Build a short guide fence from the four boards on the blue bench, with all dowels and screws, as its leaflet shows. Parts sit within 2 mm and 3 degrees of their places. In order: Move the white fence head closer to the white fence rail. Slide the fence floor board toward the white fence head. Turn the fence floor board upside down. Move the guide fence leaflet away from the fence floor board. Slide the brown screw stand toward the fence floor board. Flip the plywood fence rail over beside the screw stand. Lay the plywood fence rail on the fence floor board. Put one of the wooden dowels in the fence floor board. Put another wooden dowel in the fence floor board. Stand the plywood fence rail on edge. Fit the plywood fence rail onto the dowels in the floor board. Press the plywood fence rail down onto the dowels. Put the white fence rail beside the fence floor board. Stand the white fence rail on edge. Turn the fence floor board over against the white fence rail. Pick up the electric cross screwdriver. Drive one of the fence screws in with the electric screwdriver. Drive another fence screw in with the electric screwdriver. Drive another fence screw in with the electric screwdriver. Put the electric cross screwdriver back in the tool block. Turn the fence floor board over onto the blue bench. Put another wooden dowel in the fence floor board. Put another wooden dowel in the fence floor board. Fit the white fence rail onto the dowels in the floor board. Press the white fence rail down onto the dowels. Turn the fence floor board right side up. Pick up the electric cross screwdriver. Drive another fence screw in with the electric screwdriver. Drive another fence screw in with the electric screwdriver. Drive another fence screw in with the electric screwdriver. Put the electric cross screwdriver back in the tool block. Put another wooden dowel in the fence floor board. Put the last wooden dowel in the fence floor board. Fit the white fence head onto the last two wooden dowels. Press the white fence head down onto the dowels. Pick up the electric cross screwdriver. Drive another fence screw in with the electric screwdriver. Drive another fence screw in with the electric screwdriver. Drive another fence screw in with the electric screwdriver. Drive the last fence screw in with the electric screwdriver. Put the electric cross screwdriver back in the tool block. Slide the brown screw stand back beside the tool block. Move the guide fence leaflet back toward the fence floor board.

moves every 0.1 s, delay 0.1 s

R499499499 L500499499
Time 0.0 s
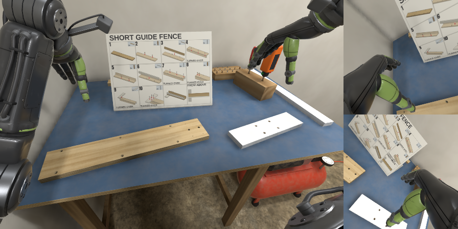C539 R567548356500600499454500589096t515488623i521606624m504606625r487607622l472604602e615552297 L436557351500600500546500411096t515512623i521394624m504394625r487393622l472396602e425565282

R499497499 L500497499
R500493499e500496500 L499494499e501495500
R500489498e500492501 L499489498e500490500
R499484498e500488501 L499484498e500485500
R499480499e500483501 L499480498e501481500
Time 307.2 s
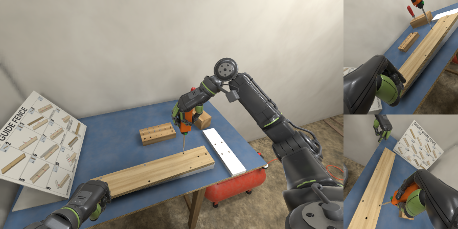C539 R514600358498600502401498484016t503528622i520540615m507578627r490580622l470572610e584588320 L450628304504597526487526404000t521456580i517452624m506456575r490460566l478462559e411626211

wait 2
R500500499
R500502499
R499503498
R499503498t512550470i500503502l508502499
R500503498
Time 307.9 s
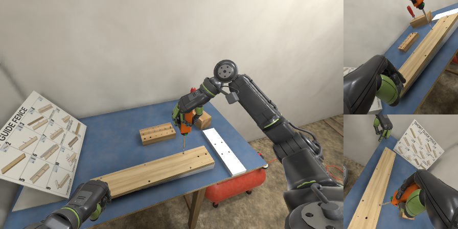C539 R514601358498600502401498484016t503528622i520540615m507578627r490580622l470572610e584589319 L450628304504597526487526404000t521456580i517452624m506456575r490460566l478462559e411626211

R500502498
R499502499
R499503499
R500503498
R500503498
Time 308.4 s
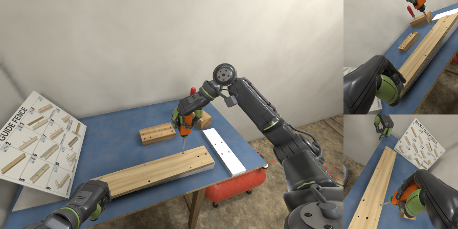C539 R514604358498600502401498484016t503528622i520540615m507578627r490580622l470572609e585590318 L450628304504597526487526404000t521456580i517452624m506456575r490460566l478462559e411626211

R500502499
R499502499
R499503498
R500503498
R500498499
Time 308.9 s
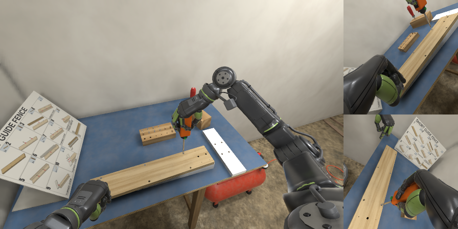C539 R513606358498600502401498484016t503528622i520540615m507578627r490580621l470572609e585591318 L450628304504597526487526404000t521456580i517452624m506456575r490460566l478462559e411626211

hold
R499498499
hold
hold
hold
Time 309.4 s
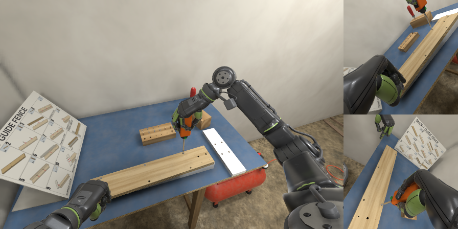C539 R514606358498600502401498484016t503528622i520540615m507578627r490580622l470572609e585591318 L450628304504597526487526404000t521456580i517452624m506456575r490460566l478462559e411626211

hold
R500500498
R500503498
R500506499
R500508499
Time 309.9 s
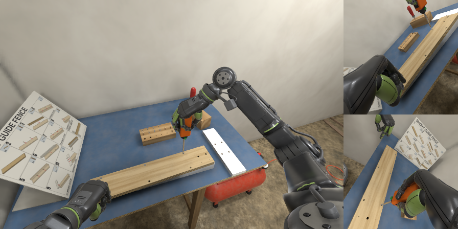C539 R514606358497600502401498484016t503528622i520540615m507578627r490580621l470572609e585591318 L450628304504596526487526404000t521456580i517452624m506456575r490460566l478462559e411626211

R500510499
R500512499
Rt519552468i500498499m498469490r498492499l503501500
R501513500
R500513500
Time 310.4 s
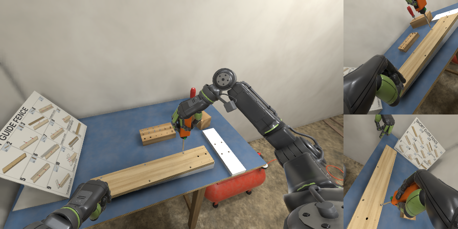C539 R513606359497600504401497484016t505528622i520540615m506578627r489580621l469572609e585591318 L450628304504596526487526404000t521456580i517452624m506456575r490460566l478462559e411626212

R500513500l504498500
hold
R500514501
Rr500492499l504497499
hold
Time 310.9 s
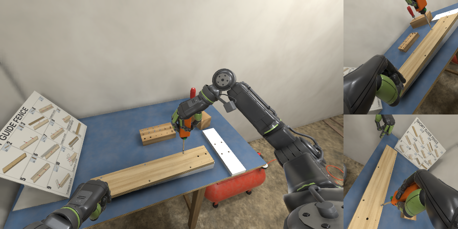C539 R513607359497600503401498484016t506529622i520540615m505578628r488580621l469570609e585592318 L450628304504596526487526404000t521456580i517452624m506456575r490460566l478462559e411626212

hold
R501513501l504497500
R501513501
R500514501
hold
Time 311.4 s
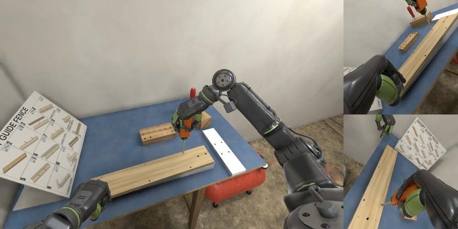C539 R513607359497600503401498484016t506529622i520540615m505578628r488580621l469568609e585592318 L450628304504596526487526404000t521456580i517452624m506456575r490460566l478462559e411626212

Rr500492499l504496500
hold
R500513501
R500513501l504495499
R500514501
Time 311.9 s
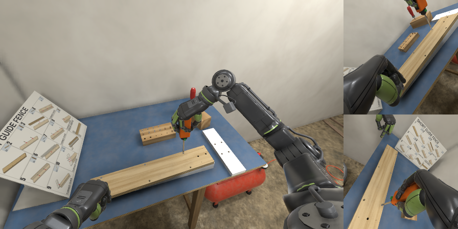C539 R513608359497600503401498484016t506529622i520540615m505578628r488579621l468567610e585592318 L450628304504596526487526404000t521456580i517452624m506456575r490460566l478462559e411626212

hold
hold
hold
R500513501
R500514501
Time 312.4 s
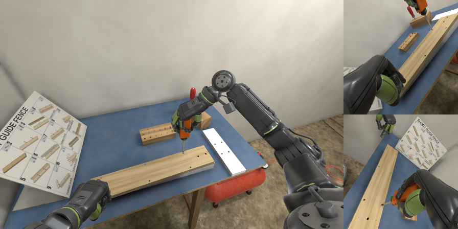C539 R513608359497600503401498483016t506529622i520540615m505578628r488579621l468565609e585592318 L450628304504596526487526404000t521456580i517452624m506456575r490460566l478462559e411626212

hold
hold
hold
R500514501
hold
